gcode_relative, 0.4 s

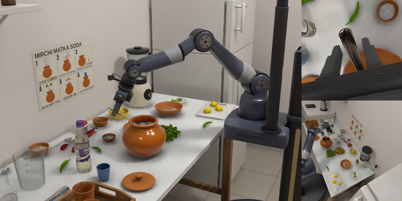R 586 451 215, 38 13 -91, 33 -94 0, 37. Base. Camera -329 1737 817, 46 -82 -33, -87 -48 -3

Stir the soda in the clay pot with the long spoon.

G91 G1 X0.0 Y0.0 Z-0.3 A0.0 B0.0 C0.0 S0.2
